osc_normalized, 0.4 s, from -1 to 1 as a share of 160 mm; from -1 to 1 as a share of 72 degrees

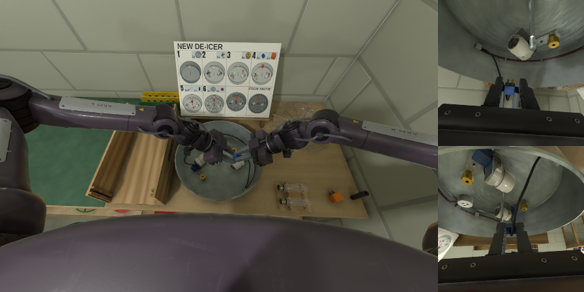R 401 -62 148, 1 71 -71, -100 -2 -4, 16. L 403 -40 138, -1 -71 -71, 100 -2 0, 28. Base. Camera 124 1 684, 51 2 -86, 3 -100 0

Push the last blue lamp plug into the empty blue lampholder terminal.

[0.001, -0.002, -0.001, 0.000, 0.000, 0.000, 1.00, 0.008, 0.254, 0.231, 0.004, -0.038, -0.027, 0.49, 0.000, 0.000, 0.000]
